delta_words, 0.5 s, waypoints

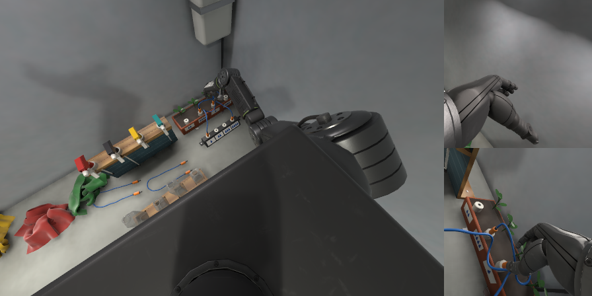R -57 615 567, 2 99 10, -91 -2 41, 18, tips 13 18 105, 13 61 106, 5 37 63, -8 34 56, -18 33 50. L -445 72 100, 3 31 95, 100 3 -5, 81, tips 13 10 103, 18 -89 104, 3 -89 105, -11 -90 102, -24 -88 86. Base. Head -34 66. Camera 783, 0 91 41, 100 0 0

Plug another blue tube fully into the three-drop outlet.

R right 9 up 63 near 53 tipaway 3 cw 14 tipleft 11 close 1t500499500i500499500m500500499r500500500l500500500 L near 1 B500500500
